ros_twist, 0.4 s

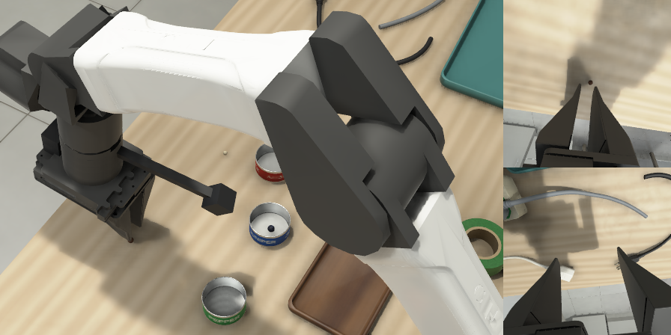R 394 -294 122, 3 2 -100, -7 100 2, 75. L 491 270 28, 15 0 -99, -1 100 0, 17. Camera 178 572 691, 29 -52 -80, -87 -49 1

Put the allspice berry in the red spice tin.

right_twist: {linear: {x: 0.000, y: 0.000, z: 0.000}, angular: {x: 0.00, y: 0.00, z: 0.00}}
right_gripper: {position: 0.075}
left_twist: {linear: {x: -0.001, y: 0.000, z: -0.007}, angular: {x: -0.01, y: 0.01, z: 0.00}}
left_gripper: {position: 0.017}
